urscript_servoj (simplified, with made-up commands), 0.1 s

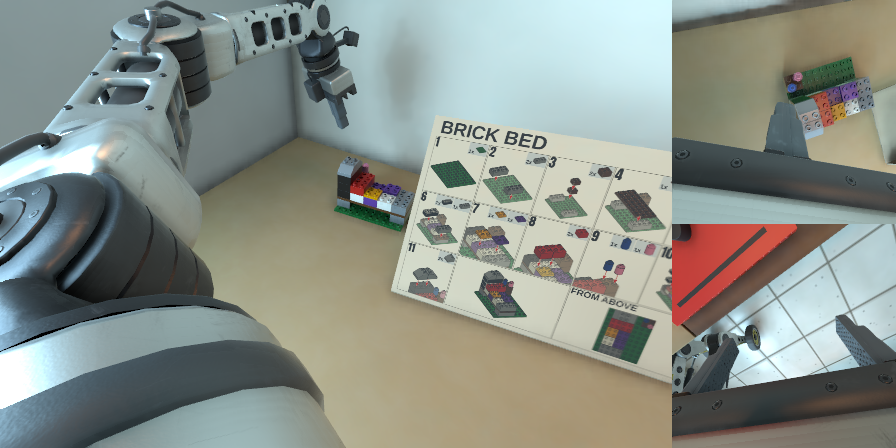R joints 91 1 82 87 89 99 92, 378 -530 183, 0 0 -100, 0 -100 0, 110. L joints 107 71 -111 50 105 -72 -25, 497 617 178, 34 -1 -94, -4 -100 0, 0. Torso joints 347. Base. Head 54 40. Camera 89 69 469, 44 62 -65, 81 -58 0
right: servoj([1.5912, 0.0141, 1.4228, 1.5151, 1.5582, 1.7194, 1.6089])
right: rq_move(0)
left: servoj([1.8745, 1.2306, -1.9301, 0.8766, 1.8379, -1.2576, -0.4377])
left: rq_move(255)
set_torso([0.347])
set_base([0.000, 0.000, 0.0000])
set_head([0.9509, 0.7052])

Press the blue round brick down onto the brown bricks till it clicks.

right: servoj([1.5910, 0.0146, 1.4229, 1.5137, 1.5583, 1.7193, 1.6099])
left: servoj([1.9524, 1.3515, -1.9008, 0.9537, 1.7692, -1.3430, -0.4647])
left: rq_move(170)
set_base([0.000, 0.000, -0.0003])
